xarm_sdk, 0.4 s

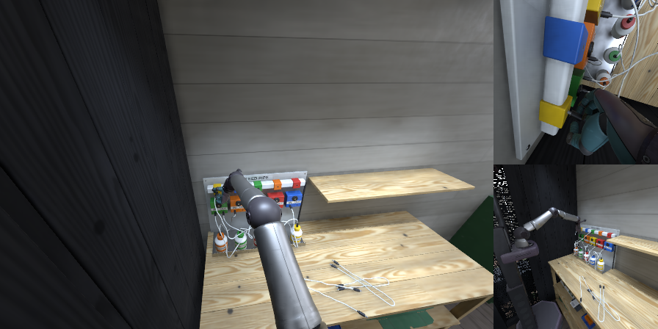R 819 232 403, 47 83 -29, 0 -33 -94, 6, tips 18 33 106, 18 64 108, 6 44 74, -10 40 66, -22 39 60. Base. Camera 35 142 1011, 87 -11 -47, -13 -99 0
arm.set_servo_cartesian([819.2, 232.3, 402.7, -107.3, -8.9, -26.5])
arm.set_gripper_position(56)
arm.move_thumb(17.8, 32.7, 106.5)
arm.move_index(17.5, 64.5, 107.9)
arm.move_middle(5.8, 43.6, 74.3)
arm.move_ring(-9.8, 40.4, 66.0)
arm.move_little(-21.7, 38.7, 59.6)
base.move(0.0, 0.0, 0.0)

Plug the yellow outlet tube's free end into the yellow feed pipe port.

arm.set_servo_cartesian([819.4, 229.6, 400.0, -107.3, -8.9, -26.6])
arm.set_gripper_position(38)
arm.move_thumb(17.8, 34.6, 106.4)
arm.move_index(17.5, 63.6, 108.0)
arm.move_middle(5.5, 43.7, 75.6)
arm.move_ring(-9.8, 40.6, 65.2)
arm.move_little(-21.5, 39.2, 59.2)
